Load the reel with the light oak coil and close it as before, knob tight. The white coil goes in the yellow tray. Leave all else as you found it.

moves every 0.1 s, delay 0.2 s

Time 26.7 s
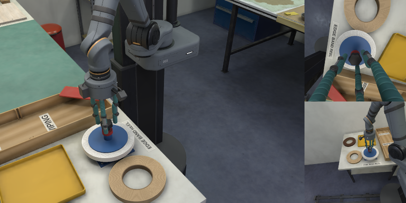C538 R460676454500600500498500400054e477558489

R500500500500554500500
R500500500500555500500
R500500500500555500500e503500499
R500500500501554500500
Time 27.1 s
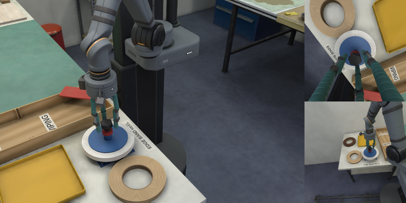C538 R460676454501600500426500432054e480558488

R499500500501552500474
R500500500500543500500
R501500500500531500500
R500499500500519500500
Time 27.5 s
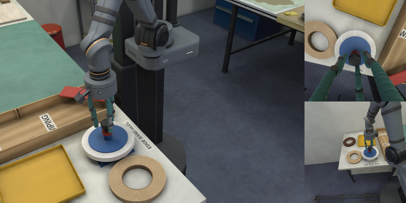C538 R460676454500600500400500504050e481559487

hold
R499500500500492500500
R499500500500477500500
R499500500500461501500
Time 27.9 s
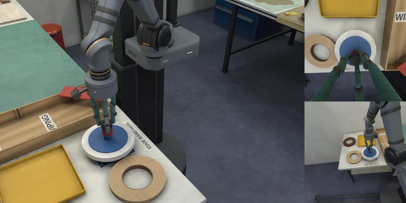C538 R460676454500600500403500525042e483559487

R499500500500451501500
R499500500500446501500
R499500500500445501500
R500500500500445501500
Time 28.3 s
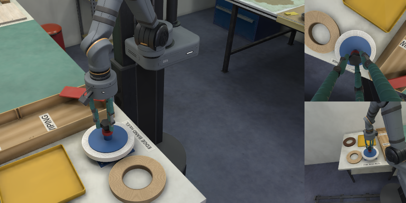C538 R460676454501600500406501466042e481559487

R500500500499445501500
R500500500499445501500
R500500500499445501500e492499505
R500500500499445501500
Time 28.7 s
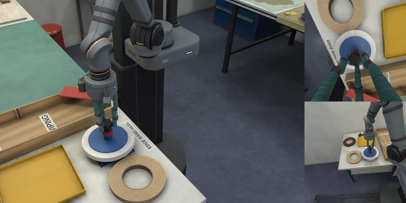C538 R460676454501600500452501412042e479558488

R500500500499445501500
R500500500499446501500
R500500500499445500500
R500500500499445500500
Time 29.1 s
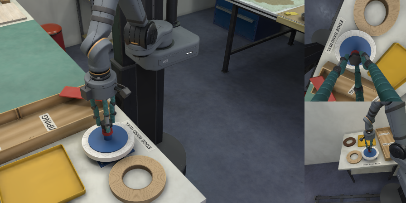C538 R460676454500600501530501405042e476558489

R500500500499445500500
R500500500499446500500
R500500500499445500500
R500500500499445500500
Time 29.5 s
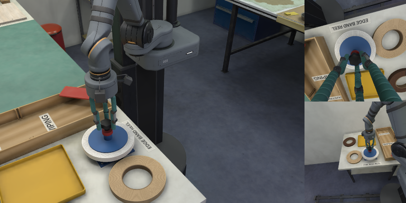C538 R460676454500600501594500467042e474558490

R500499500499445500500
R500499500499444500500
R500499500499444500500
R500498500499445499500
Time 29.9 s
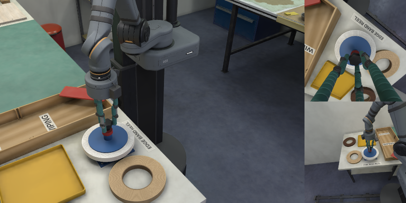C538 R460676454500600501589500546042e473558491

R500498500499445499500
R500498500499445500500
R500497500499445499500
R500497500499445499500
